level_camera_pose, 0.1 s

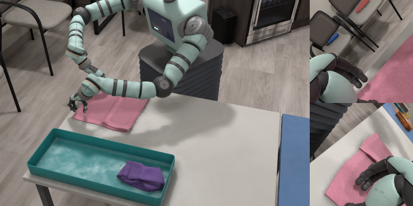R -276 1043 1373, 0 100 0, 94 0 -35, 33, tips 13 17 104, 18 62 105, 3 62 105. L -342 1042 1190, 0 100 0, 93 0 -36, 32, tips 13 -17 104, 18 -62 105, 3 -62 105. Base. Camera 1072, 0 64 76, 100 0 0
R431761593500600500594500465033t500500500i500500500m500500500 L415761548500600500593500464032t500500500i500500500m500500500 B500500500

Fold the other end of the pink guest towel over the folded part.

R431762593500600500594500465033i500501500 L414762548500600500593500464032
